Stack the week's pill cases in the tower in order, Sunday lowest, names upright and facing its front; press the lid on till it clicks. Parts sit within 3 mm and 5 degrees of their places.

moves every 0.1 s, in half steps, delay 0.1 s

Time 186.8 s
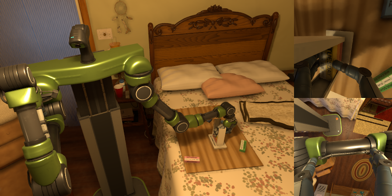C533 R395616395500600500537500407126t500425646i512574647m488574647e413640349 L617765520471596498596529506029t500486629i512440649m488440649e533708494

Lt500515511i500499501m500499501
Lt500514509i500499501m500499501
Lt500499500i500493499m500493499
Lt500492495i500491498m500491498
Lt500489493i500488497m500489497
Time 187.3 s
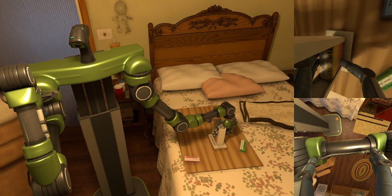C533 R395616395500600500537500407126t500425646i512574647m488574647e413640349 L617765520471596498596529506046t500496638i512432649m488433649e533708494

Lt500492494i500490496m500489496
Li500493497
hold
hold
Lt500499500
L496486501
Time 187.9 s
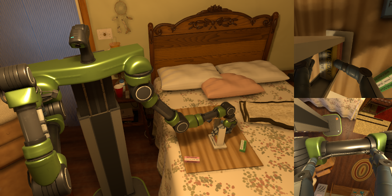C533 R395616395500600500537500407126t500425646i512574647m488574647e413640349 L617765520471596498596529506049t500488632i512422645m488422645e533708494

L496466501
L498438501
L498412501t500498499
L498390501
L498378501
